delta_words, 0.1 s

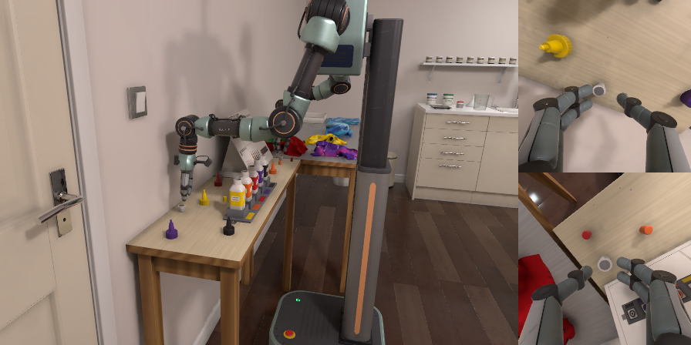R 131 454 1964, 1 100 0, -69 0 -72, 34, tips 0 -26 145, 12 25 146, -12 25 146. L -245 441 1216, -10 99 3, 10 4 -99, 34, tips 0 26 146, 12 -25 147, -12 -25 147. Base. Camera 513, 1 28 96, 100 -2 0

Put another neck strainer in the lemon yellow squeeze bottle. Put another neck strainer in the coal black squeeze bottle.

R left 4 away 2 tipaway 0 open 1t500500500i500500500m500500500 L left 13 down 12 away 7 tipaway 0 open 1t500500500i500500500m500500500 B500500500
